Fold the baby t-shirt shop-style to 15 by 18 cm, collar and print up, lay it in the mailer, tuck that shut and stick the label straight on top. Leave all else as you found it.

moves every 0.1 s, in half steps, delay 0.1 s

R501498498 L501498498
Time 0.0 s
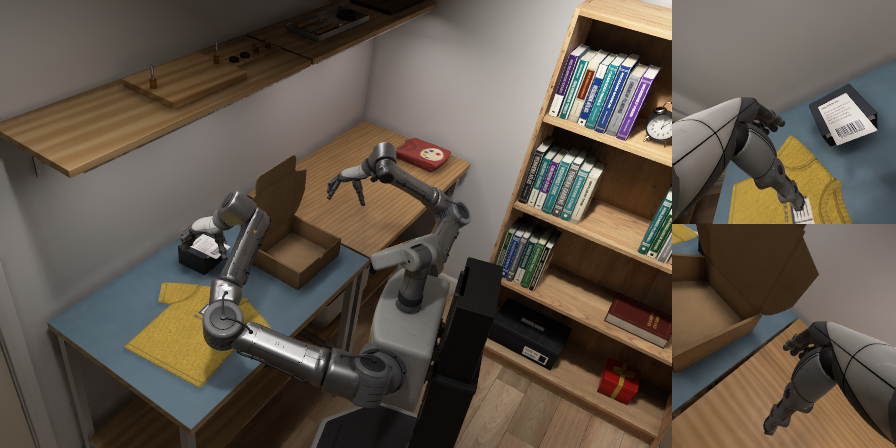C537 R541810697500600500405500531104t509490633i525612635m507613635r489613631e637810684 L433802602500600500595500469104t509510633i525388635m506387635r489387631e460786511

R501494498 L501494498
R501486496e500488500 L503486497e501490502
R503476497e500476500 L503476497e499478502
R503464497e500466500 L501464496e499466502
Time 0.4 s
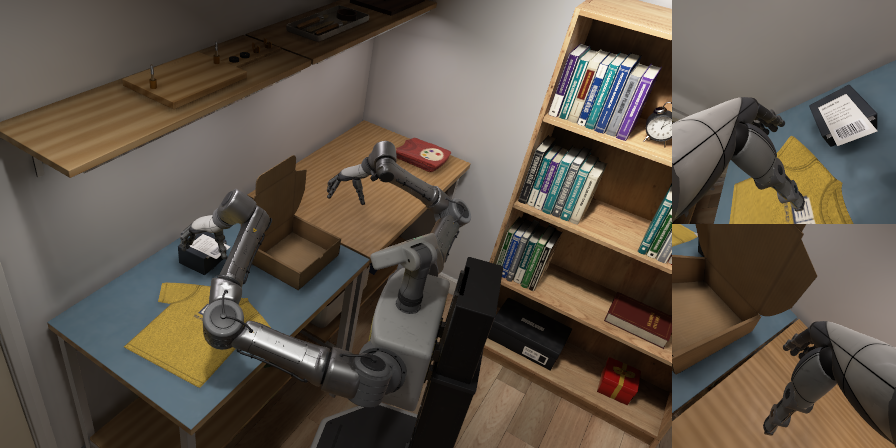C537 R541809697500600500405500531104t509490633i525612635m507613635r489613631e637809684 L433800602500600500595500469104t509510633i525388635m506387635r489387631e460785511

R501454498e500456500 L501456498e501458502
R501448498e495452503 L501448498e503456505
R501448498e495454503 L502448499e503456505
R501452496e498456501 L503454497e501458504
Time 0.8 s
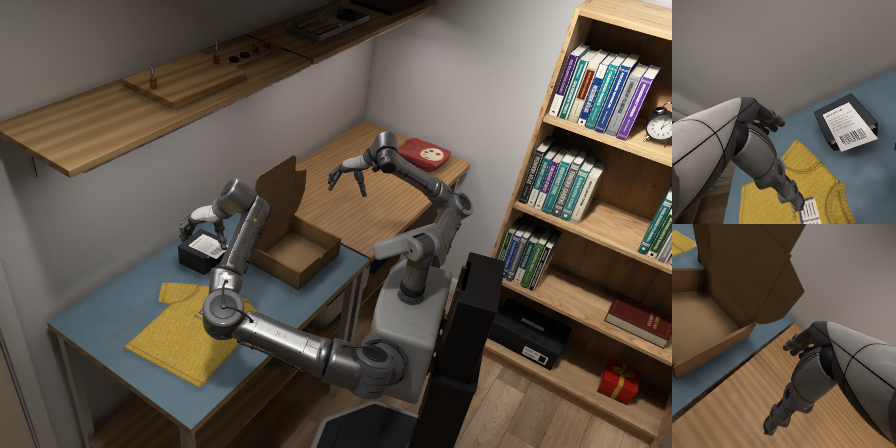C537 R541798697500600500405500531104t509490633i525612635m507613635r489613631e636798685 L433789602500600500595500469104t509510633i525388635m506387635r489387631e460774512

R501454496e500454500 L501454496e501458502
R501460496e500460500 L501460496e501462502
R502466499e500468500 L501466498e501470504
R502462499e498464499 L501464498e501466504
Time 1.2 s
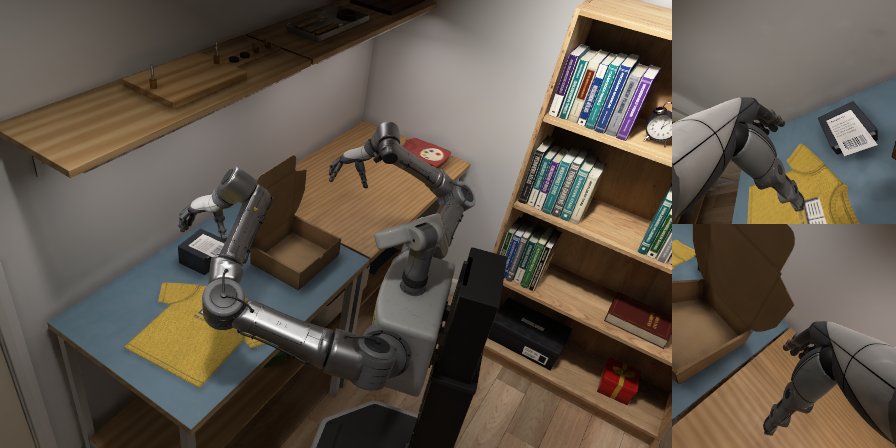C537 R541790697500600500405500531104t509490633i525612635m507613635r489613631e636791685 L433782602500600500595500469104t509510633i525388635m506387635r489387631e460768512

R501460498e500460500 L502460499e501462502
R501462496e500464500 L503462497e499466502
R501456496e498460501 L501458496e501462504
R501456498e498458499 L501458496e501462504
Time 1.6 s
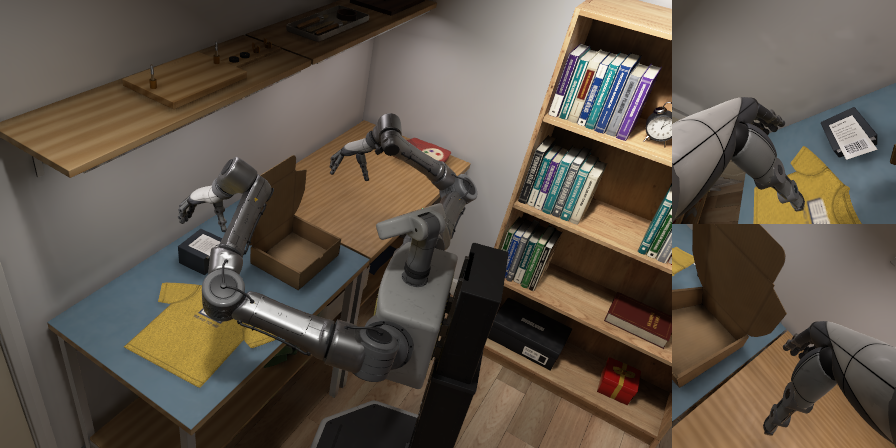C537 R541783697500600500405500531104t509490633i525612635m507613635r489613631e636784685 L433774602500600500595500469104t509510633i525388635m506387635r489387631e460760512

R502458499e500458500 L501458496e501460502
R503464497e500464500 L502464499e501464502
R501466496e500466500 L502466499e501468504
R501460498e498462499 L501462498e501466504
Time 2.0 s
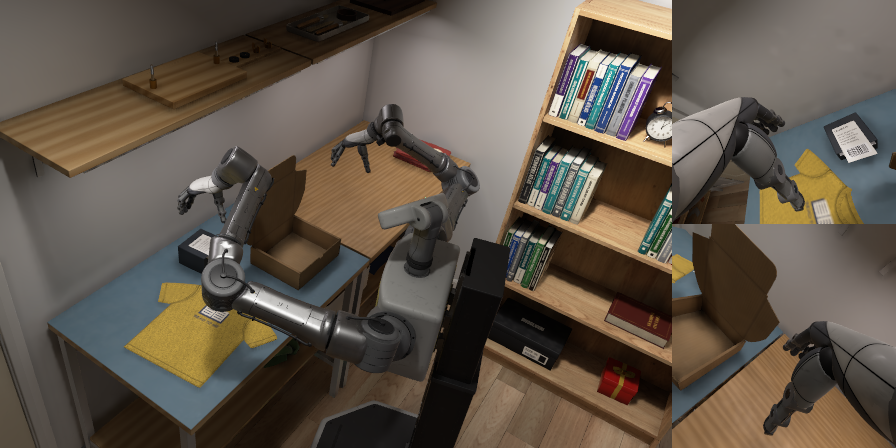C537 R541774697500600500405500531104t509490633i525612635m507613635r489613631e636776684 L433766602500600500595500469104t509510633i525388635m506387635r489387631e460752512

R501458498e500458500 L501458496e501462502
R501462496e500464500 L501462496e501466502
R503466497e500468500 L503466497e501468504
R503464497e500466500 L503466497e499468504
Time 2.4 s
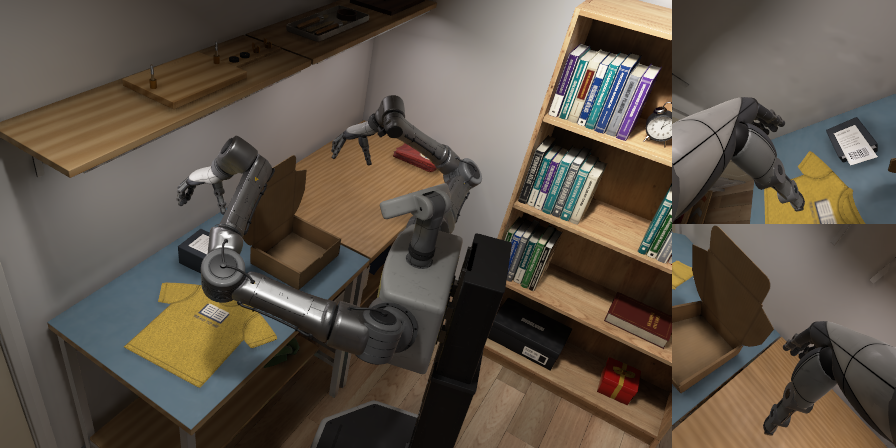C537 R541767697500600500405500531104t509490633i525612635m507613635r489613631e636768685 L433758602500600500595500469104t509510633i525388635m506387635r489387631e460744512

R501466496e502462499 L501466496e499466502
R501472496e502466499 L501472496e499470502
R501482496e501480498 L501484496e499482502
hold
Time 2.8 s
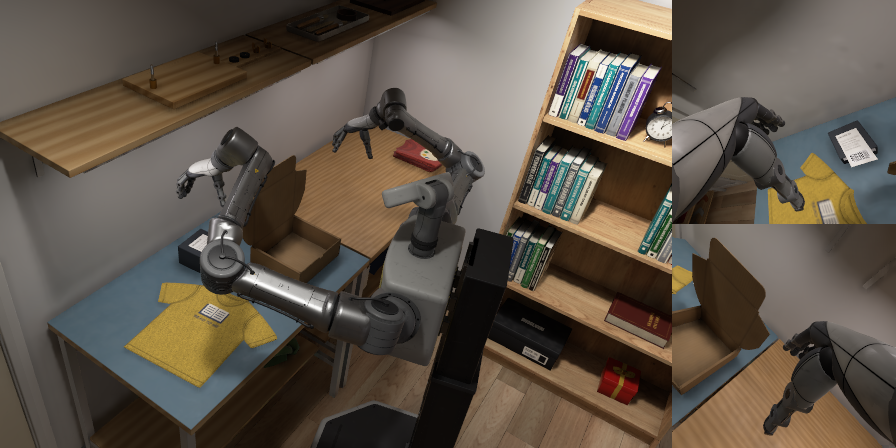C537 R541761697500600500405500531104t509490633i525612635m507613635r489613631e637761684 L433752602500600500595500469104t509510633i525388635m506387635r489387631e460737511

R501498498
hold
hold
L503496497
B500503500
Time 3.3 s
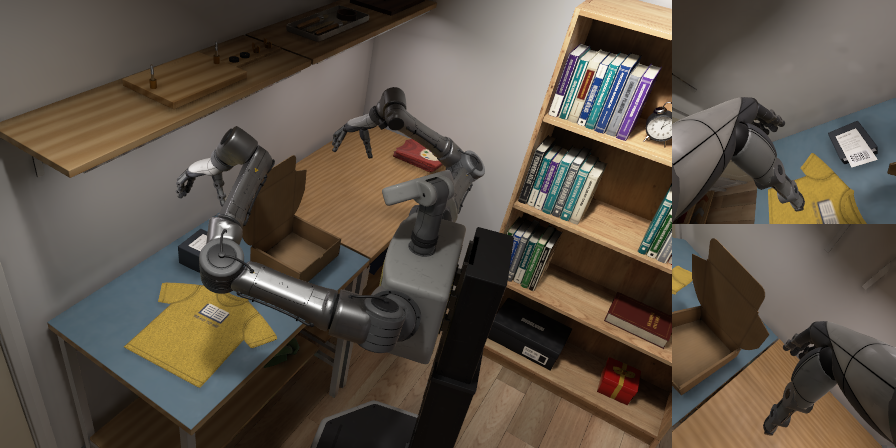C537 R541761697500600500405500531104t509490633i525612635m507613635r489613631e637760684 L433752602500600500595500469104t509510633i525388635m506387635r489387631e459737511

B500514500
B500530500
B500544500
B500552501
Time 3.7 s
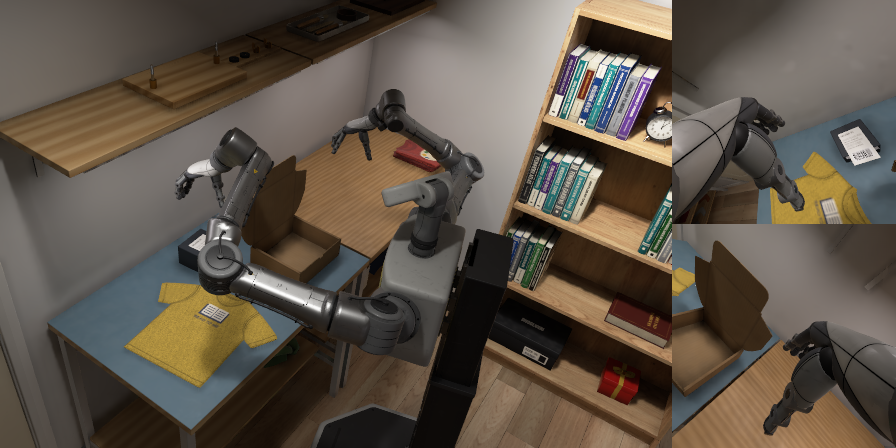C537 R538761691500600499405500531104t509490633i525612635m507613635r489613631e633760674 L431752596500600499595500469104t509510633i525388635m506387635r489387631e456737500

B500554501
B500548500
B500537500
B500521500
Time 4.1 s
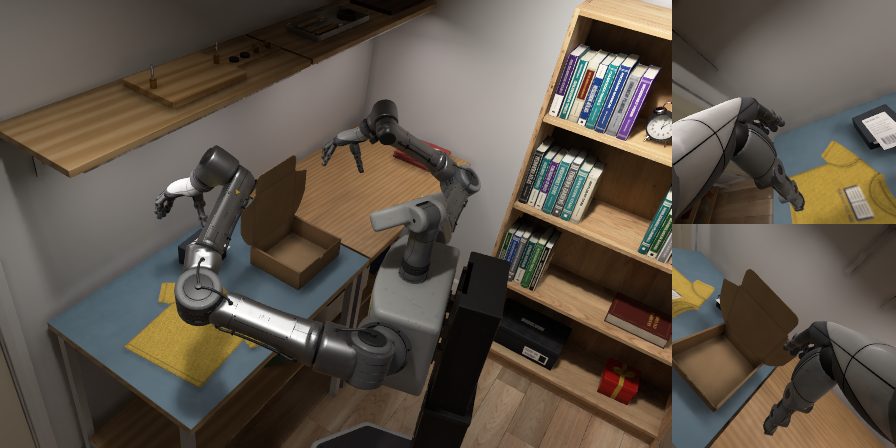C537 R531760669500600500405500530104t509490633i525612635m507613635r489613631e628760658 L424752574500600500595500470104t509510633i525388635m506387635r489387631e451736484

hold
hold
hold
hold
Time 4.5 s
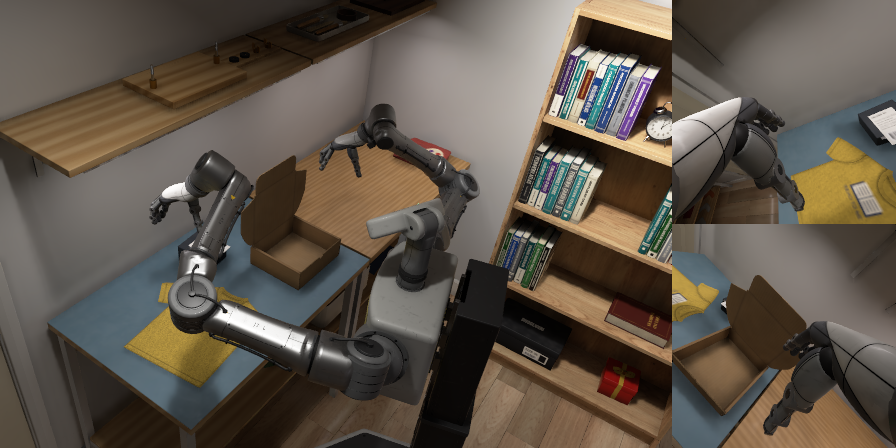C537 R530761666500600500405500531104t509490633i525612635m507613635r489613631e627760653 L423752571500600500595500469104t509510633i525388635m506387635r489387631e449736480

hold
R500496492 L500498492
R501502498
R500510500496502499500
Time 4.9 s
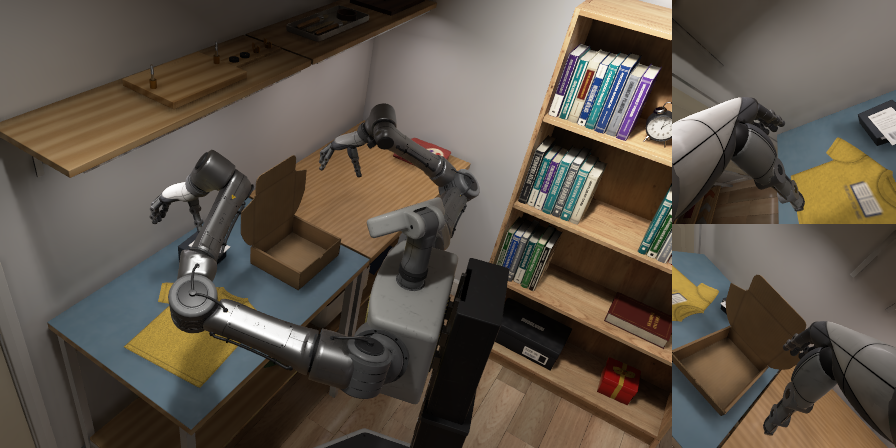C537 R530761665500600500405500530104t509490633i525612635m507613635r489613631e627760653 L423752570500600500595500470104t509510633i525388635m506387635r489387631e449736480

R496518499494506500500e491516503
R489526495492508500500e484526506
R483536489488508497500e479532508
R477546485487510496500e472534509
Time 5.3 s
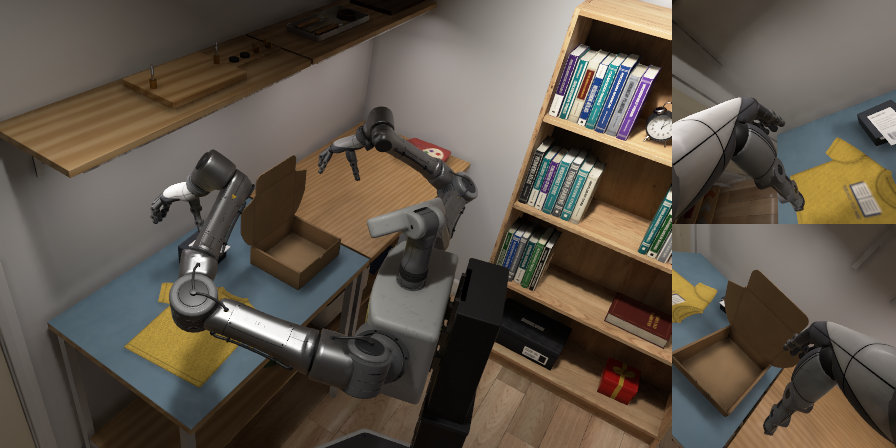C537 R529765666500600496406502534104t509490633i525612635m507613635r489613631e625763653 L423752571500600500595500469104t509510633i525388635m506387635r489387631e449736480

R470554483484512497500e471544508
R461560476482512497500e460548509
R452566465483512495500e445556511
R441568453483510495500e436556510
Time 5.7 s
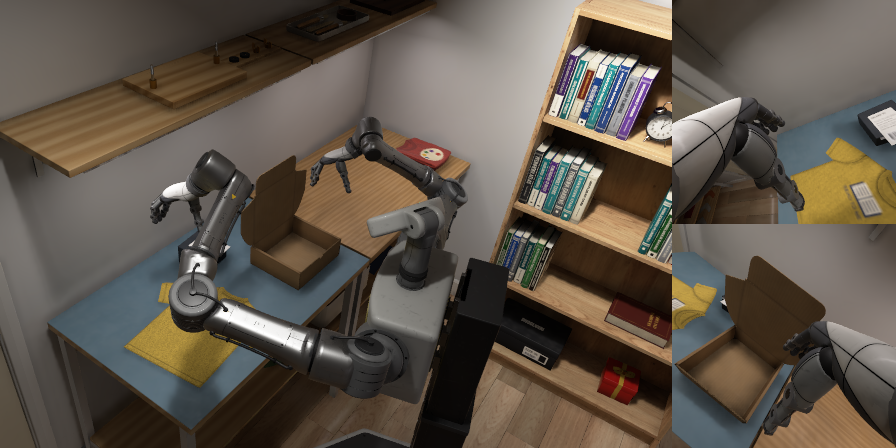C537 R522776662503599484409509541104t509490633i525612635m507613635r489613631e618772655 L423752571500600500595500469104t509510633i525388635m506387635r489387631e449736480

R432568442483510493500e428556510
R424564432483508493500e416554509
R418558417486506492500e404550507
R414552404488504492500e394544504
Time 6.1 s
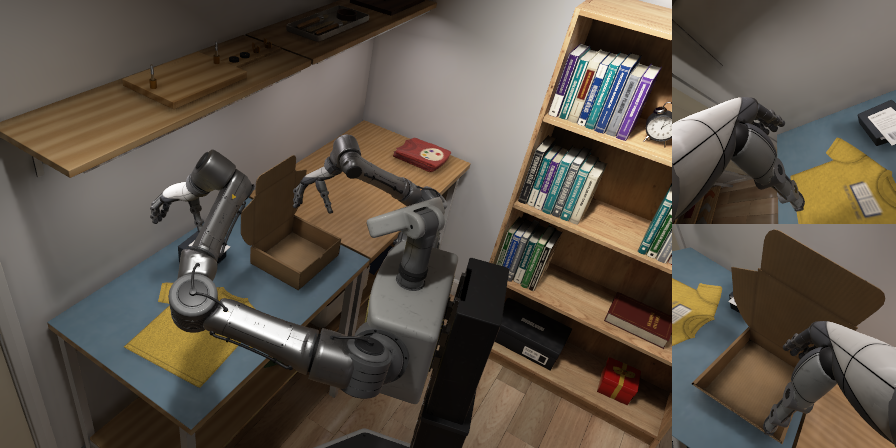C537 R508791650507595471413520545104t509490633i525612635m507613635r489613631e603783657 L423752571500600500595500469104t509510633i525388635m506387635r489387631e449736480

R414546395492502493500e388540498
R415538385494500492500e383532494
R419528378498498493500e378518491
R426520376504498495500e375508486
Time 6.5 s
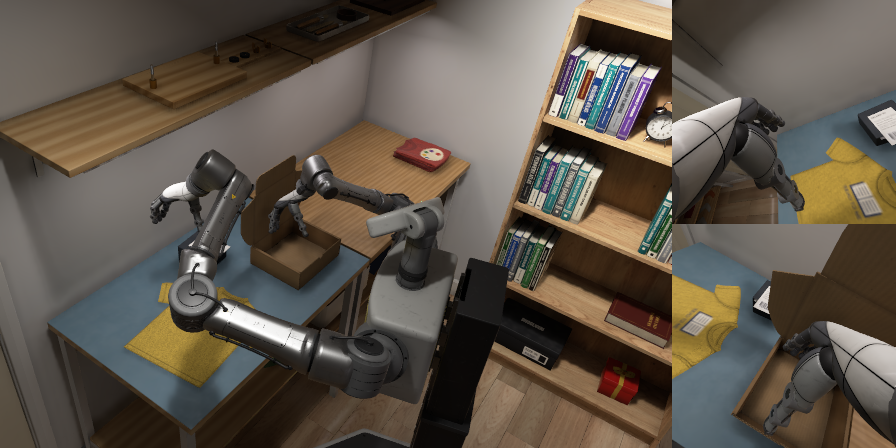C537 R488802625515592464416531545104t509490633i525612635m507613635r489613631e573791657 L423752571500600500595500469104t509510633i525388635m506387635r489387631e449736480

R435514374507496496500e378498483
R447508378511496499500e385486480
R457504385512496501500e392478476
R466502396514496502500e399474474
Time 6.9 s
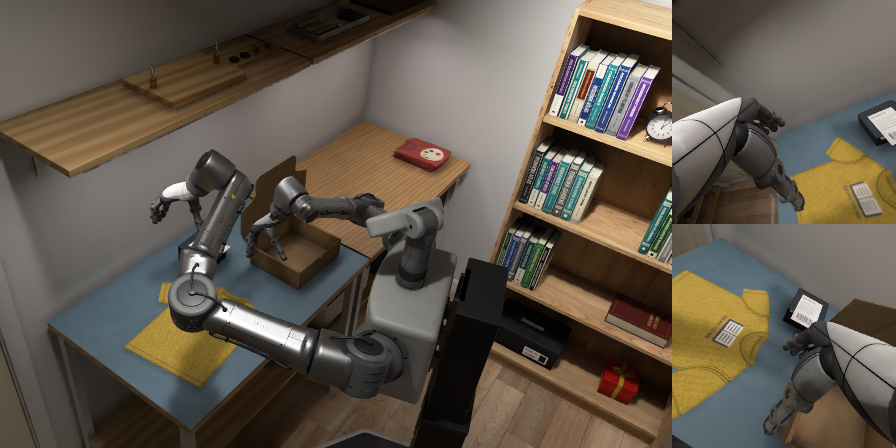C537 R475806599518594471416530545104t509490633i525612635m507613635r489613631e548788652 L423752571500600500595500469104t509510633i525388635m506387635r489387631e450736480

R474500405515496505500e408468473
R479500415515496505500e415462471
R486498427515496505500e427464472
R490498441513496506500e441468474
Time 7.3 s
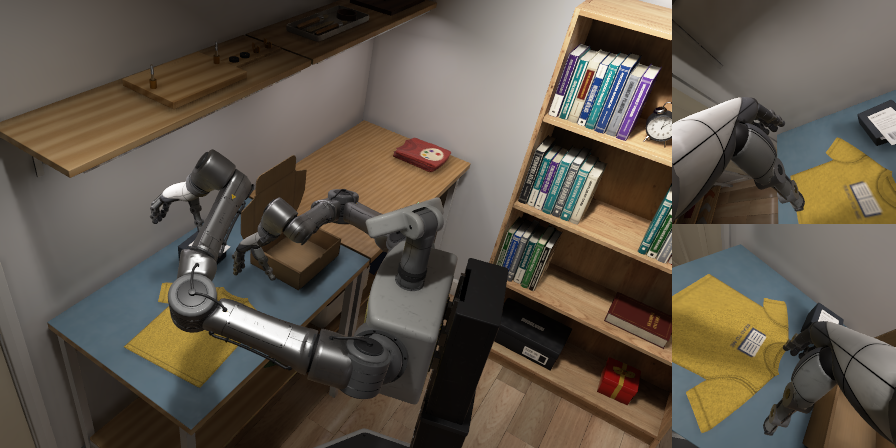C537 R470807582517597481414524545104t509490633i525612635m507613635r489613631e533783648 L423752571500600500595500469104t509510633i525388635m506387635r489387631e450736480

R495498453511496505500e452470478
R497498462511498505500e461474482
R500498473509498505500e471480485
R499498483e484488491
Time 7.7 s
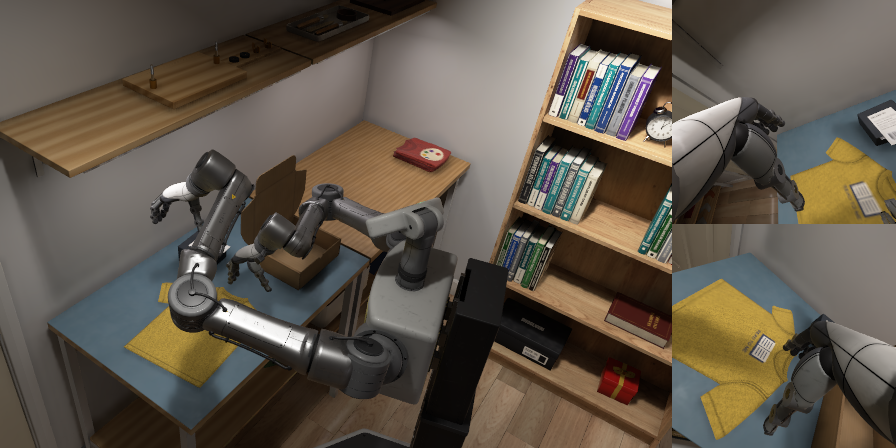C537 R468807572514599491412516545104t509490633i525612635m507613635r489613631e522776642 L423752571500600500595500469104t509510633i525388635m506387635r489387631e450736480

R501498490502500501500e492492498
Re498500499
hold
hold
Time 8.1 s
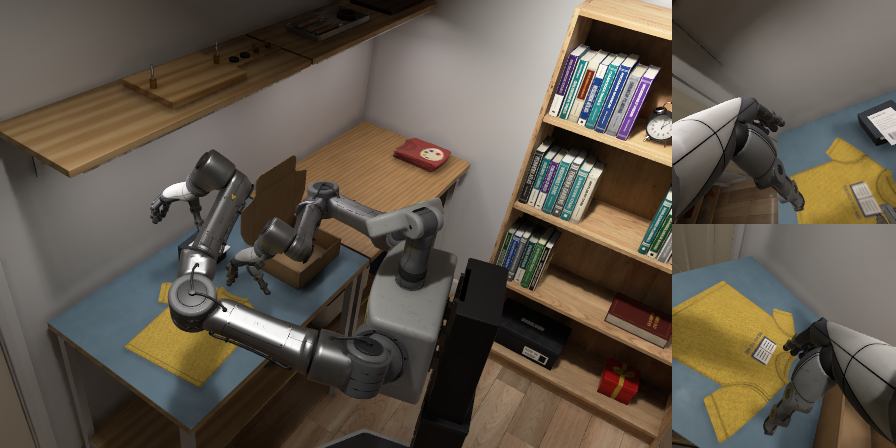C537 R468807570512599494412514545104t509490633i525612635m507613635r489613631e519774641 L423752571500600500595500469104t509510633i525388635m506387635r489387631e450736480

hold
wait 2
R503498497
R503496497
hold
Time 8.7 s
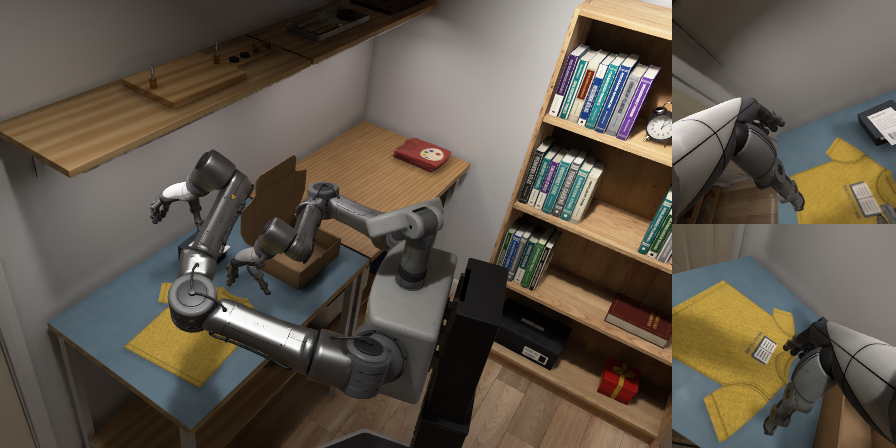C537 R468807570513599494412514545104t509490633i525612635m507613635r489613631e519774641 L423752571500600500595500469104t509510633i525388635m506387635r489387631e450736480

hold
hold
R485504508501500502500t500502501i500498501m500497500r500497500e504484507 L487522475500502500500t500498501i500503501m500503500r500503500
R468512518t500506502i500497501m500498500r500495500e507472512 L470544454500506500500t500494502m500502500r500505500
R459514519501500502500t500501500i500499500m500499500r500499500e505478510 L460556444500506500500t500499500i500501500m500501500r500501500
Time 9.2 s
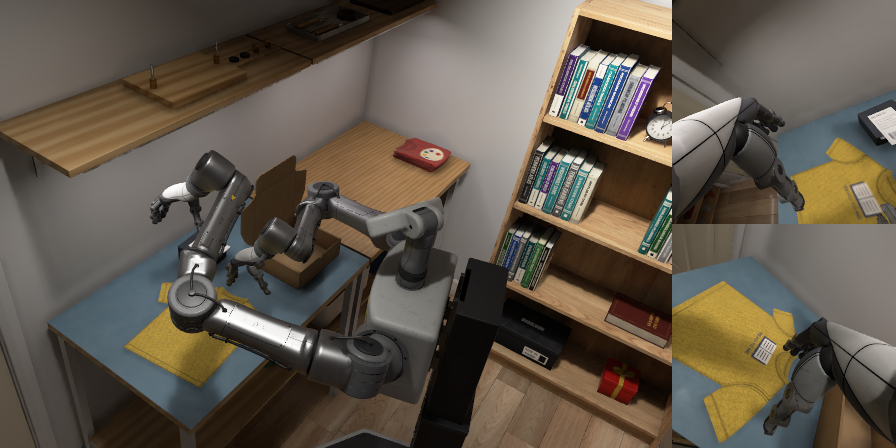C537 R466807572512599494412513545103t509491633i525611635m507611635r489611631e520771642 L421755568500600500595500468104t509509633i525389635m506389635r489388631e448740475

R461512518501500504500t500503500i500498500m500497500r500498500 L462556447500506500500t500497500i500503500m500503500r500502500
R465514521501500504500t500501500m500495500r500496500 L467556450500506500500t500499500i500502500m500505500r500504500
R467514521501500504500t501504500i500499499m500495500 L471554452500506500500t501496500i500501499m500505500r500505500
R467514519503500505500t501506500i500498498m500495500r500495500 L470554454500506500500t501494500i500502498m500505500r500505500
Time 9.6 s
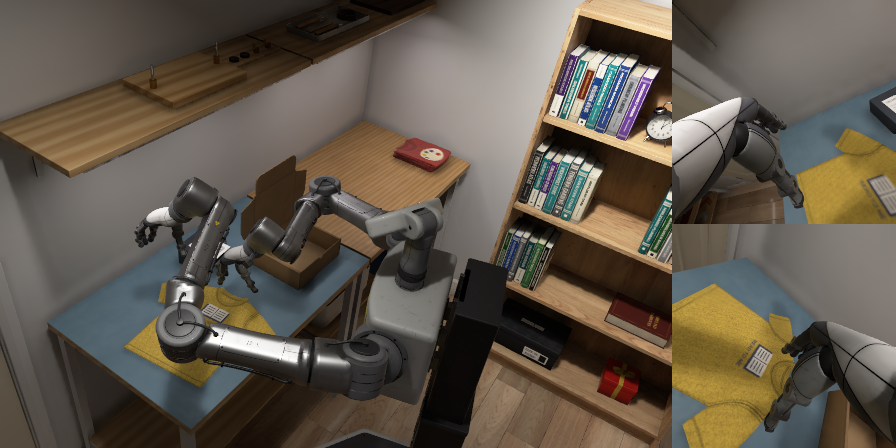C537 R458810576510599495412512545096t509494634i524604637m506608635r489608631e521770643 L414766558500600500593500464096t509506634i524396637m506392635r489392631e446747466

R470514518t501506499i500498498m500495500r500495500 L471554456500506500500t499500500i500496499m500501500r500502500
R470516518501500504500t500501499i501503498m500495500r500495500 L474556461500506500500t499488502i500503500m500506500r500504500
R472516519503500505500t500502500i501511499m500495500r500495500 L477556464500506500500t500500499i500495498m500503500
R474516517t501505500m500495500r500495500 L482554470500506500500t501497499i500501499m500505500r500505500
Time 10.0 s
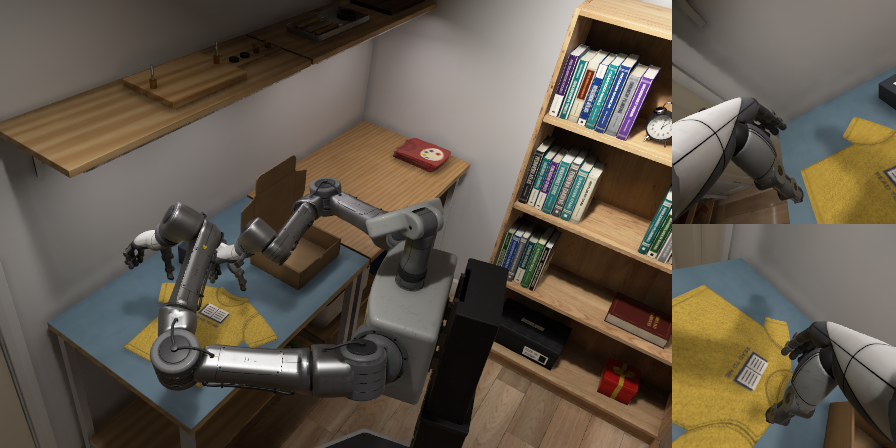C537 R451814580508600496411509545085t510500634i524602636m506602635r489602631e521772643 L407778549500600500592500460089t510502635i524396637m506396635r489396631e446755455

R474516517501500502500t500510501i500492501m500499500r500497500 L483552472502506501500t500499498i500502498m500505500r500505500
R475516515501500504500t501520500i499481502m500496500 L486554477502506501500t501493499i500508499m500505500r500505500e504528472
R476516516503500505500t500500499i500498500m500497500r500498500 L491554481500506500500t501497500i500510500m500505500r500505500
R478518517t500498499i500504498m500495500r500495500 L494554484500504500500t501497500i501505500m500505500r500505500
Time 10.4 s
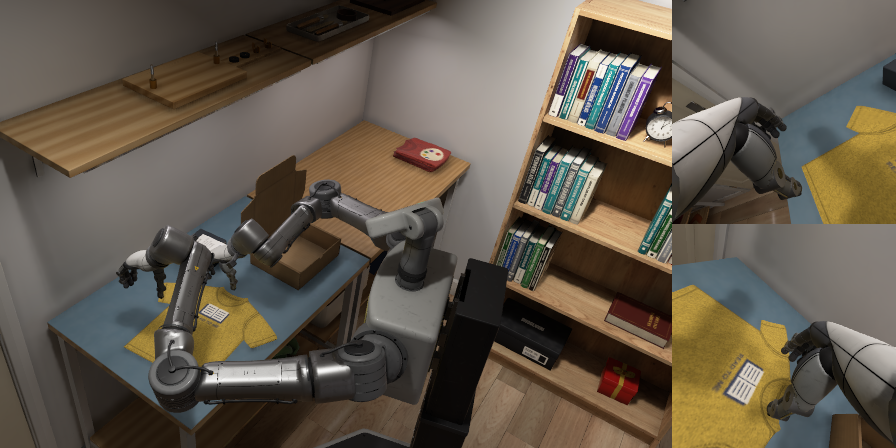C537 R444818584506600497411507545072t512510635i525600637m506598635r489597631e522774643 L403790544500600500590500456077t511495634i524400635m506403635r489403631e446762448

R481518515501500504500t500497500i500503499m500495500r500495500 L497554489t501496500i500506500m500505500r500505500
R481518515t500503500i500494499m500495500r500495500 L497554491t501496500i500505500m500505500r500505500
R483518516501500502500t501505500i500490500m500495500r500495500 L497552491t501496500i500506500m500505500r500505500
R483518514t501504500i500489500m500495500r500495500e497502497 L498554491t501496500i500505500m500504500r500504500
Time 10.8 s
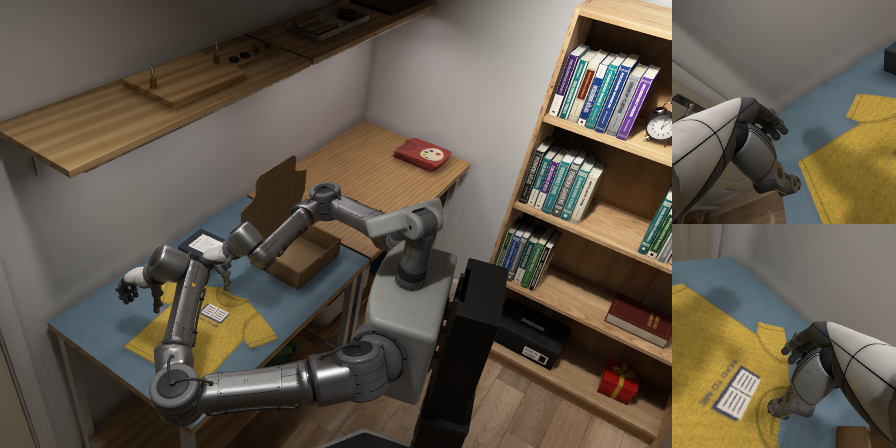C537 R440822587504600498411504545069t512511634i525600636m506591635r489592631e522776642 L402802541500600500589500454065t512491634i525409635m506409635r489409631e448769444

R483518514501500502500t501504500i500489500m500495500r500495500 L498554491t501496500i500505500m500504500r500504500
R483518514t501504500i500495500m500496500 L498552491t501496500m500503500r500503500
R485520514501500502500i500495500m500496500r500496500 L498554491t501496500i500504500m500504500r500504500
R486520512t501503500i500495500m500497500r500497500 L500554494t501496500i500503500m500504500
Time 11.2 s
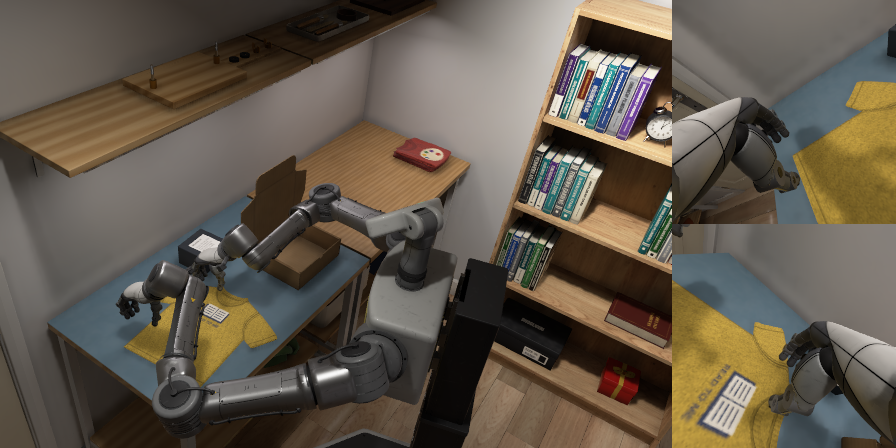C537 R435826591503600499411503545054t513516634i525587635m506586635r489586631e522777642 L401814539500600500589500454056t513486634i525415635m506414635r489414631e450776443

R486520512501500504500t500508499r500495500 L500554494t501496500i500504500m500504500r500504500
R488520513t501520497i499489499m500494499 L500552494t501496500i500504500m500503500r500504500
R490522512501500502500t500500501i500498500m500497500 L501550496t501496500i500504500m500504500r500504500e508524500
R490522512t500498501i500497500m500496500r500497500 L503552497t501496500i500503500r500504500e508524502
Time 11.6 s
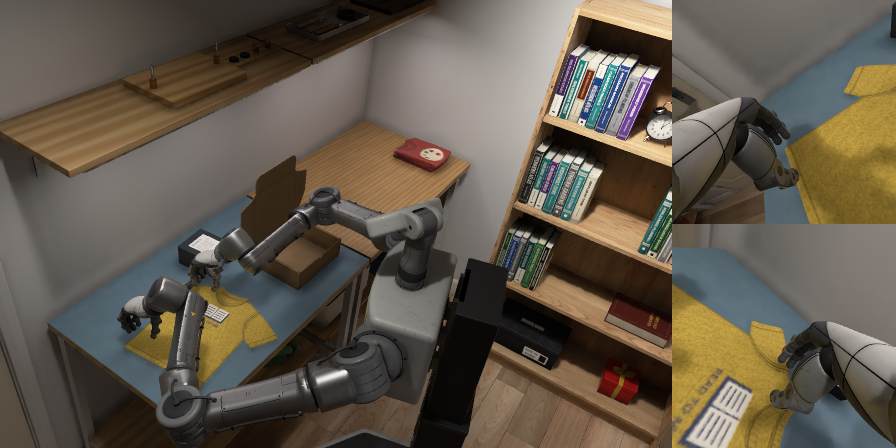C537 R432832594501600499411501545034t515529633i524578635m506580635r489581631e523780642 L400827538500600500589500454045t513481634i525420635m506419635r489419631e452784442

R493520510501500502500t499498501i500499500m500499500 L501550498t501496500i500502500e507522504
R496512505t500508499i500495500m500498500 L501530498t500495500i500503500m500502500e507520506
Rt500501500i500499500m501500500 Lt500500501i500501500m500501500e503508505
Rt499497500m500499500 L502498499t500499500i500501500
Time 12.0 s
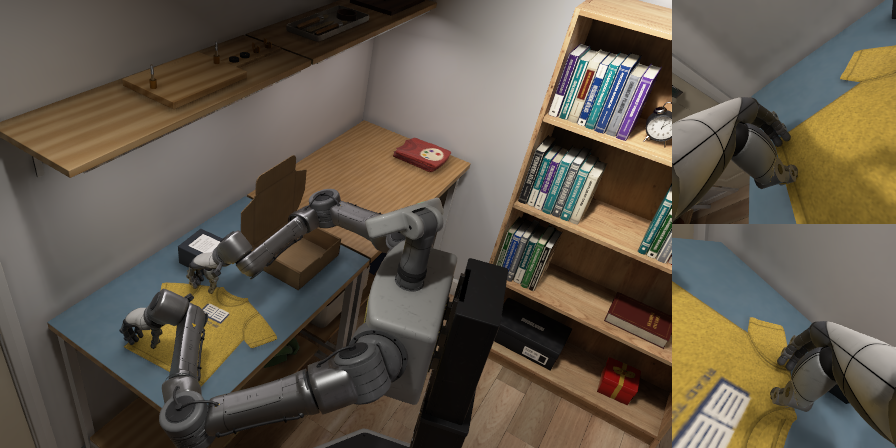C537 R430836596500600500411500545032t515528634i524576635m506578635r489578631e523782641 L400835538500600500589500454037t514476634i525423635m506422635r489422631e453787442

Lt500501500i500499500
R502498501
L501498498
L501496498
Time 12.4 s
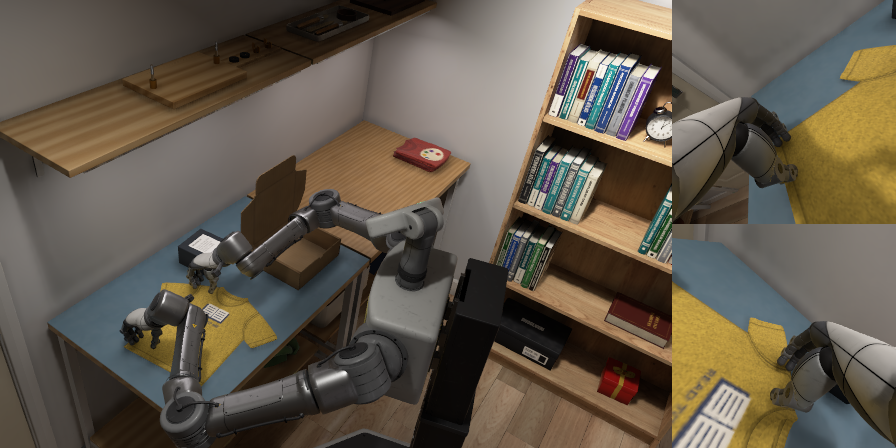C537 R430835596500600500411500545037t514524634i525577635m506577635r489578631e523782641 L400835538500600500589500454038t514476634i525423635m506423635r489422631e453787442

R502498501
L502496499
hold
hold
R502504501 L502506499
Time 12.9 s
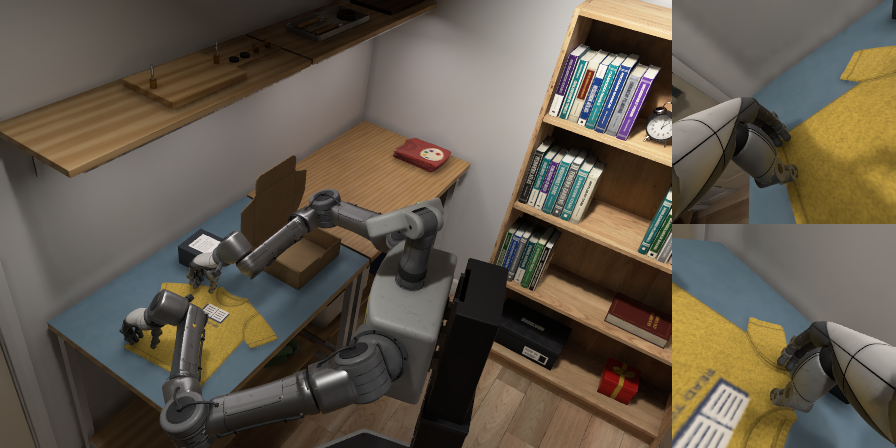C537 R430835596500600500411500545037t514524634i525577635m506577635r489578631e523782641 L400835538500600500589500454038t514477634i525422635m506423635r489422631e453787442

R502510499 L502512499
R501512498 L502514501
R501512498500502500500 L500512500
R502510499 L500512500
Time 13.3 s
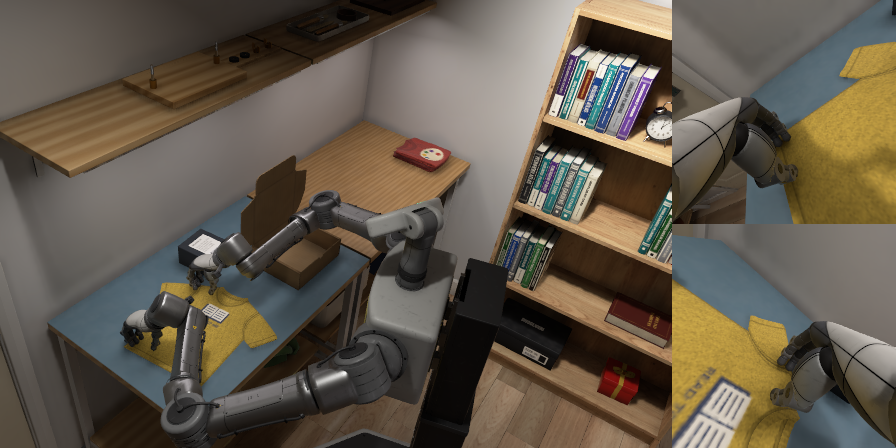C537 R430838596500600500411500545037t514524634i525577635m506577635r489578631e523783641 L400838538500600500589500454038t514477634i525422635m506423635r489422631e454789442

R502508499 L502510501
R502506499 L504506499
R502506499 L502504499
L501504498
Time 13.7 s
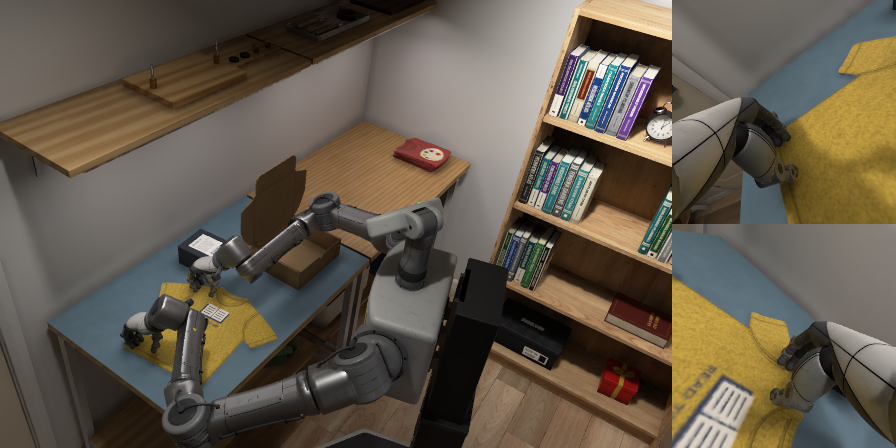C537 R430840596500600500411500546037t514524634i525577635m506577635r489578631e523784640 L400840538500600500589500454038t514477634i525422635m506423635r489422631e454790442

R501502498 L502504499
hold
hold
Rm500501500
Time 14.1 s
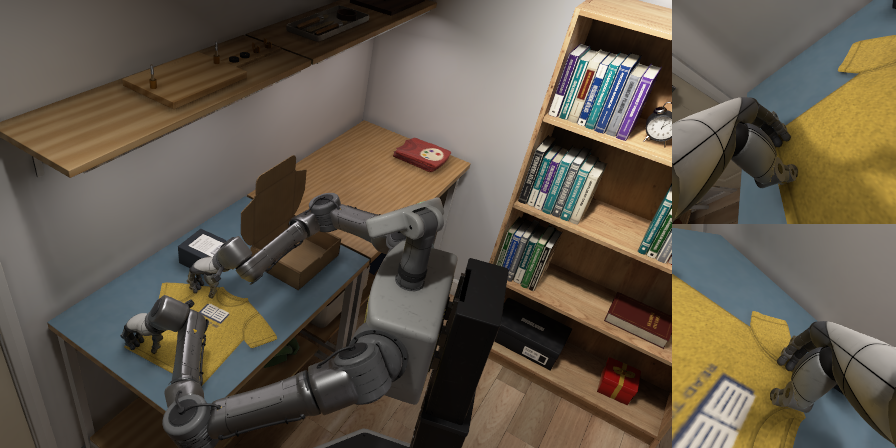C537 R430840596500600500411500546037t514524634i525577635m506578635r489578631e523785640 L400840538500600500589500454037t514476634i525422635m507423635r489422631e454790442

Lt500499500
Lm501499500
Rt500500501 Li501500500
R502502501i501501500m500500501 L500502500
R502504501
Rm501500501 L502504499
hold
Lm499499501
Rm500501500 Li499500501m499500501
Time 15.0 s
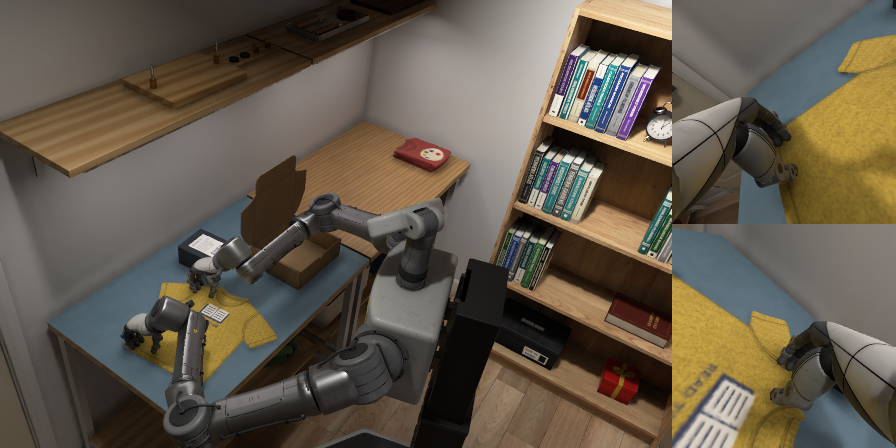C537 R430840596500600500411500546037t514524635i525578635m507577635r489578631e523785640 L400840538500600500589501454037t514476634i525422635m506422635r489422631e454790442

Rt500502499m500499500r500499500 Lt500499500r500501500
Rt500503499i499500500r500496500 Li500501500r500503500
Rt501508499i499497500m499498500r500494500 L501504498t501489498i500506499m500503499r500506500
Rt501512498i499494499m499496499 Lt502482496i499510498m500506499
Rt501518495i499491498m500495498 Lt502480495i499511497m500506498
R502504499t502524492i499486497m500492498r500498500 Lt501480493i499512496m500507498r500503500
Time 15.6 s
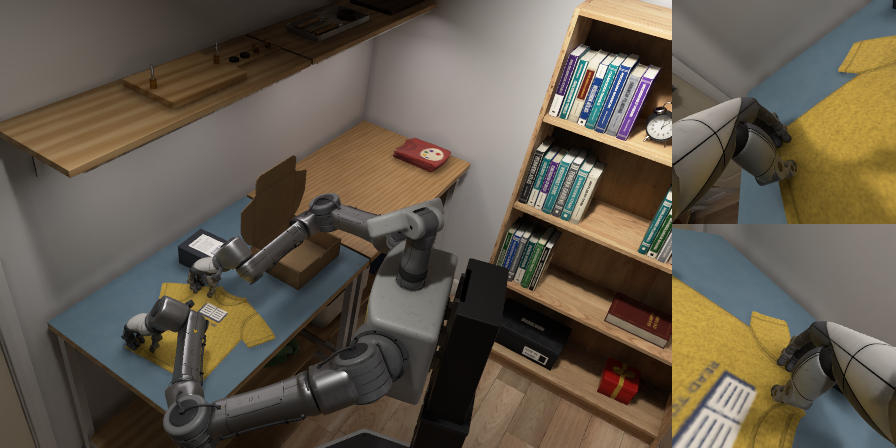C537 R430841596500600500411500546024t516533633i524574635m506574635r489573631e523785640 L400841538500600500589501454019t517463632i524430634m506427634r489428631e454791442

Rt501520493i499488497m500493498r500497500 Lt500486495i499510497m500506498r500504500
Rt501517494i499489497m500493499 Lt500490496i499507498m500506499
Rt500513495i499490497m500494499r500496500 Lt499490497i499508499m500505500r500503500
Rt500513494i499489497m500494499r500496500 Lt500486494i499511497m500505499r500503500
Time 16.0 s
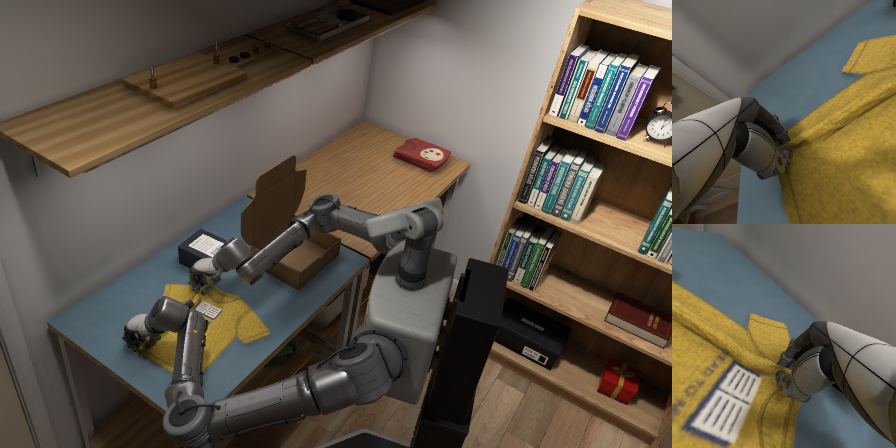C537 R430841596500600500411500546000t519550629i524565633m506566633r489570631e523785640 L400841538500600500589500454001t519452629i524436632m506434633r489432631e455791442

Rt500515493i499486496m500493499r500495500 Lt501483493i499513496m500506499r500503500
Rt501518491i499484495m500492498 Lt501480490i499515494m500507498r500504500
Rt501520490i499483494m499492497r500497500 Lt501479490i498516494m500507498
Rt502521489i498483493m499491497r500497500 Lt502479489i498518494m500507498r500503500
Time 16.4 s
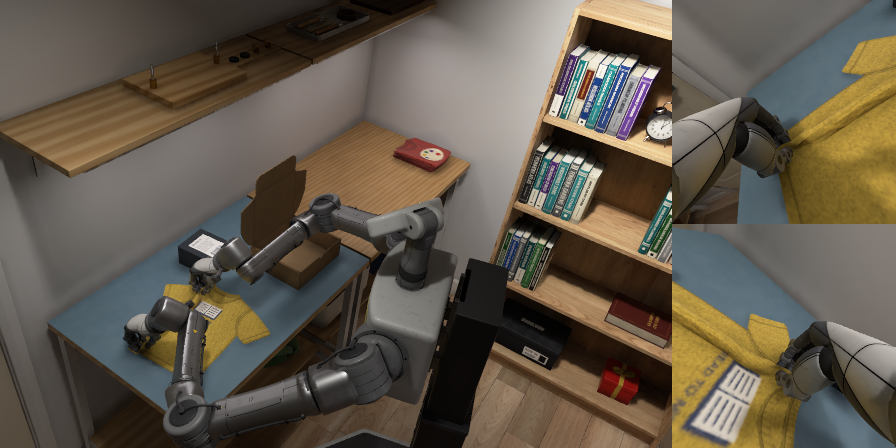C537 R430841596500600500411500546000t519549629i524565634m507564634r489564631e523785640 L400841538500600500589500454000t519451629i524436634m506437633r489436631e454790442

Rt502522489i497483493 Lt502478489
Rt502522489i497482493 Lt502477489i498519493m499507498r500502500
Rt502522489r500499500 Lt502476488i498519492m499508497r500503500
Rt502522488i498481492m500491496r500498500 Lt502476488
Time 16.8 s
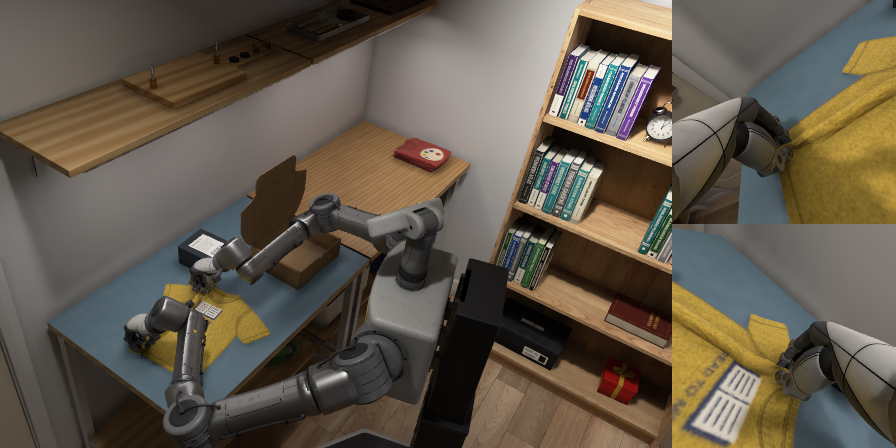C537 R430841596500600500411500546000t519550630i524565634m506563634r489562631e523785640 L400841538500600500589500454000t519451630i524436635m506438634r489439631e454790442

Rt502523488 Lt502476487i497520492m500509497
Rt502523488i498480492 Lt502476487r500501500
Rt502523488 Lt502476487i496520492
Rt502523488 Lt502475487i497521491m500509496r500501500
Rt502523488 Lt503475487r500501500
R502498501t502523488m500490496 L502498501t503474486
R502494501t502523488 L500494500t503474486r500501500
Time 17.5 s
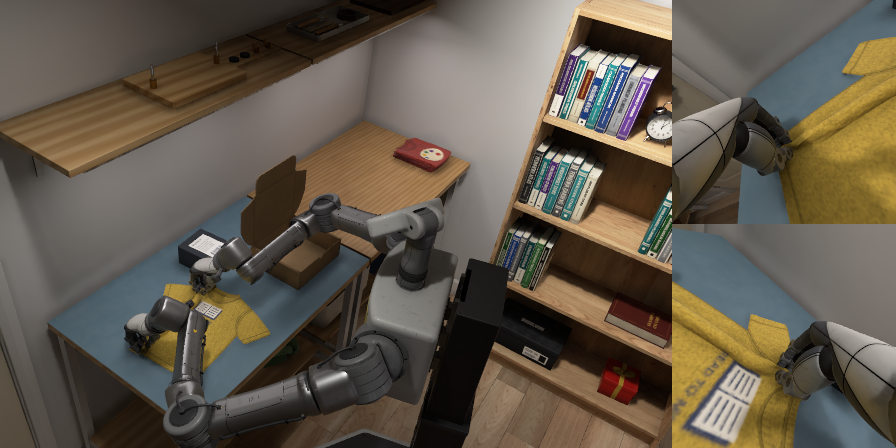C537 R430841596500600500411500546000t519550630i524565635m506563634r489560631e523785640 L400841538500600500589500454000t519451631i524437635m507439634r489442631e454790442

R502488501t502523488 L500488500t503474486i498522491
R502482501t502523488i498479492r500499500 L502482499t503474486
R502476499t502523488 L502478499t503474486
R502476499t502524487 L501476498t503474486m499510496r499501500
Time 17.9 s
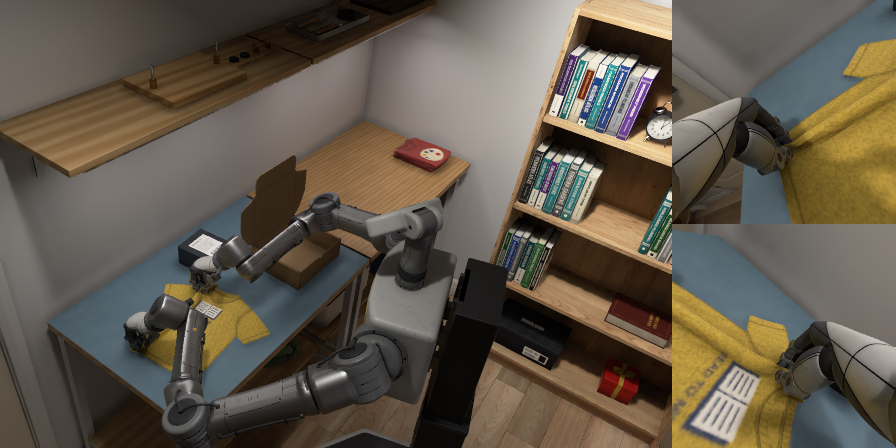C537 R430839596500600500411500546000t519550630i523565635m506563635r489560631e523784641 L400839538500600500589500454000t519451631i525437635m507439634r489443631e454789442

R500476500t502524487i499479491m500489495e493482502 L501474498t503474486
R498474499t502524487 L500474500t503474486r500501500
R498470499t502525487 L498472499t503473485i496522490
R499468498t502525487i497479491m499489495r500499500 L497468497498500499500t503473485m500510495
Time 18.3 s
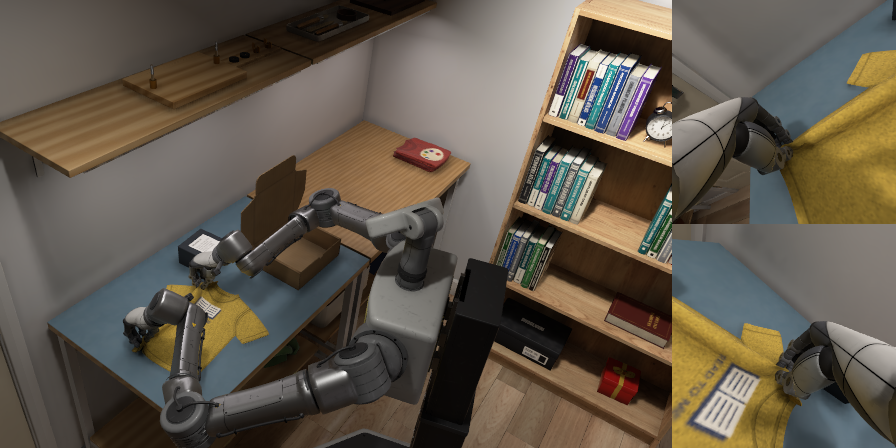C537 R430834596500600500411500546000t519550630i525565635m507563635r489559631e523781641 L400834538500600500589500454000t519450631i525437635m506440635r488444631e453787442

R498466499t502525487 L497466497t503473485
R496464499t502525487 L496464499t503473486
R496464499t502525486i498478491 L496462499t503473486e493478502
R496462499t502525486m499489495 L497462497t503473485e491474502
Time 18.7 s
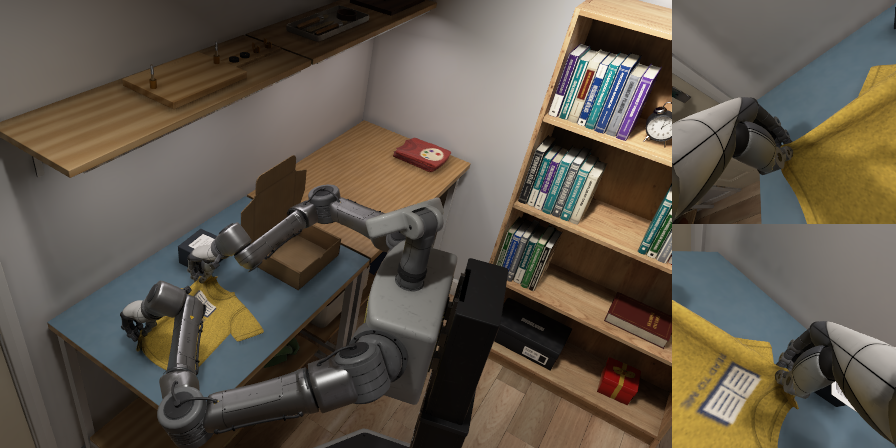C537 R429827596500600500411500546000t519551631i524565635m507563635r489558631e521778642 L399827538500600499589500454000t519450631i524437636m507440635r489444631e452783442

R496458499t502525486 L497460497t503473485i497523490m499511495r500501500e491472502
R495456496t502525486r500499500 L494456498t503473485e493474504
R495454496t502525486m500489495 L492454498t503473485
R494452498t502525486 L493452496t503473485
